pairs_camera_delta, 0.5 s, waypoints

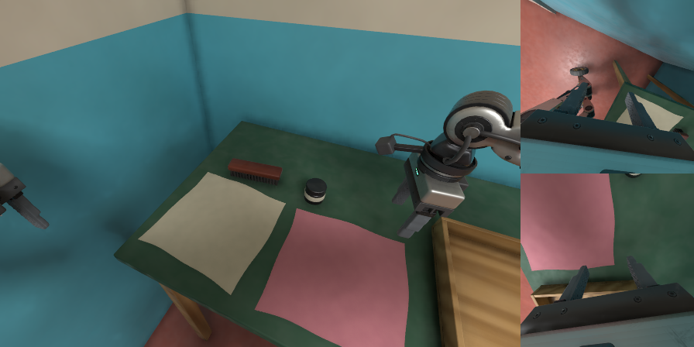R 274 79 453, -5 71 70, 27 -66 70, 69. L -368 105 350, 0 72 69, 26 -67 69, 69. Base. Camera 475, 0 -72 -69

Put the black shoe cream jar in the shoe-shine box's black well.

R: position x=-131 y=-74 z=+104 rotation rx=-0.4 ry=+1.8 rz=-2.0 | base forward=+0 left=+0 turn_left=+0.0
